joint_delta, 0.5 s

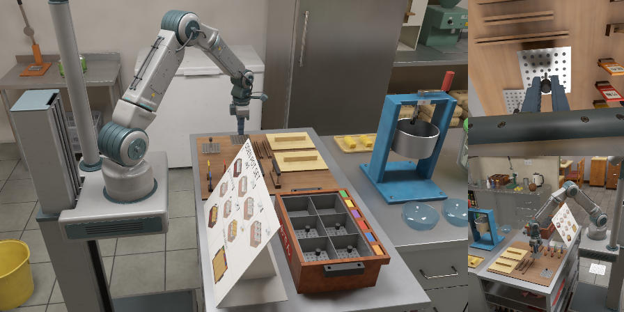R joints -45 38 -6 98 5 44 37, 464 348 137, 0 0 -100, -2 -100 0, 13. Torso joints 605. Base. Camera 228 -1004 859, 13 84 -52, 99 -15 1

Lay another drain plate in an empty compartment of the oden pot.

R632458495538497506364487 B500500500
